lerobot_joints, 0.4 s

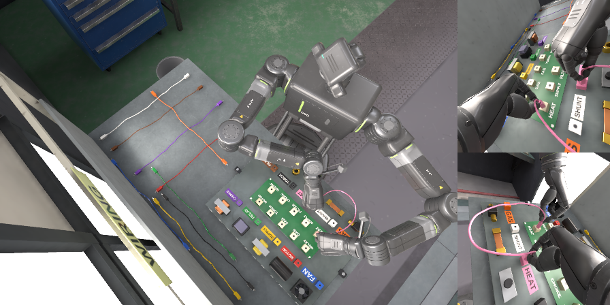R joints 99 2 -92 111 54 -71 84, 367 181 70, -9 16 -98, 82 57 2, 0, tips 16 39 124, 17 54 124, 7 45 63, -10 43 56, -22 42 51. L joints 88 69 -76 103 112 -64 -26, 470 257 80, -13 -10 -99, -52 85 -1, 0, tips 15 -40 123, 17 -50 124, 7 -45 63, -10 -42 56, -22 -41 51. Torso joints 192. Base. Camera 701 1 1169, -27 -20 -94, -56 83 -1
{"right_j1.pos": 99.1, "right_j2.pos": 2.0, "right_j3.pos": -91.7, "right_j4.pos": 111.0, "right_j5.pos": 53.7, "right_j6.pos": -70.7, "right_j7.pos": 84.4, "right_grip.pos": 0, "right_thumb_x.pos": 16.4, "right_thumb_y.pos": 39.4, "right_thumb_z.pos": 123.6, "right_index_x.pos": 17.1, "right_index_y.pos": 53.6, "right_index_z.pos": 124.3, "right_middle_x.pos": 6.9, "right_middle_y.pos": 45.0, "right_middle_z.pos": 63.1, "right_ring_x.pos": -10.0, "right_ring_y.pos": 42.6, "right_ring_z.pos": 56.1, "right_little_x.pos": -22.0, "right_little_y.pos": 42.2, "right_little_z.pos": 50.7, "left_j1.pos": 88.0, "left_j2.pos": 69.1, "left_j3.pos": -75.9, "left_j4.pos": 103.3, "left_j5.pos": 111.8, "left_j6.pos": -64.2, "left_j7.pos": -26.4, "left_grip.pos": 0, "left_thumb_x.pos": 15.0, "left_thumb_y.pos": -40.3, "left_thumb_z.pos": 123.4, "left_index_x.pos": 17.1, "left_index_y.pos": -50.1, "left_index_z.pos": 124.4, "left_middle_x.pos": 6.6, "left_middle_y.pos": -44.8, "left_middle_z.pos": 62.6, "left_ring_x.pos": -10.3, "left_ring_y.pos": -42.0, "left_ring_z.pos": 56.2, "left_little_x.pos": -21.6, "left_little_y.pos": -41.0, "left_little_z.pos": 51.3, "t1.pos": 192.4, "forward.pos": 0.0, "left.pos": 0.0, "turn_left.pos": 0.0}

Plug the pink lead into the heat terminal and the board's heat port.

{"right_j1.pos": 99.1, "right_j2.pos": 1.6, "right_j3.pos": -91.9, "right_j4.pos": 110.6, "right_j5.pos": 54.5, "right_j6.pos": -71.2, "right_j7.pos": 84.1, "right_grip.pos": 0, "right_thumb_x.pos": 15.4, "right_thumb_y.pos": 39.4, "right_thumb_z.pos": 122.6, "right_index_x.pos": 16.1, "right_index_y.pos": 55.6, "right_index_z.pos": 123.3, "right_middle_x.pos": 6.9, "right_middle_y.pos": 44.0, "right_middle_z.pos": 68.1, "right_ring_x.pos": -10.0, "right_ring_y.pos": 41.6, "right_ring_z.pos": 58.0, "right_little_x.pos": -21.0, "right_little_y.pos": 40.2, "right_little_z.pos": 52.7, "left_j1.pos": 87.9, "left_j2.pos": 69.1, "left_j3.pos": -76.1, "left_j4.pos": 103.5, "left_j5.pos": 111.7, "left_j6.pos": -64.6, "left_j7.pos": -26.3, "left_grip.pos": 0, "left_thumb_x.pos": 16.0, "left_thumb_y.pos": -39.3, "left_thumb_z.pos": 122.4, "left_index_x.pos": 17.0, "left_index_y.pos": -53.2, "left_index_z.pos": 123.5, "left_middle_x.pos": 6.6, "left_middle_y.pos": -43.7, "left_middle_z.pos": 67.6, "left_ring_x.pos": -10.3, "left_ring_y.pos": -41.0, "left_ring_z.pos": 58.2, "left_little_x.pos": -21.6, "left_little_y.pos": -41.0, "left_little_z.pos": 53.2, "t1.pos": 190.9, "forward.pos": -0.1, "left.pos": 0.2, "turn_left.pos": 0.0}
